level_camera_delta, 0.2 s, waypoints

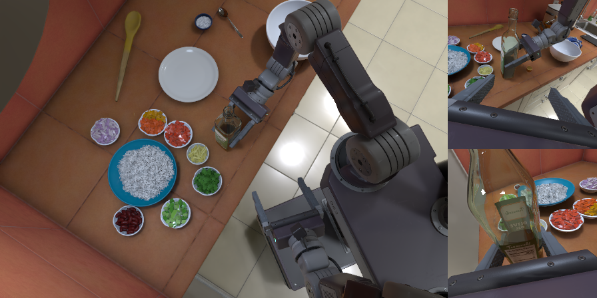R 5 1052 297, -59 50 -63, -73 0 68, 62. L 139 921 117, -25 54 80, 96 0 29, 110. Camera 1144, 0 97 24, 100 0 0

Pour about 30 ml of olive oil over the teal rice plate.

R499487500500500500490 L501500500500500500500
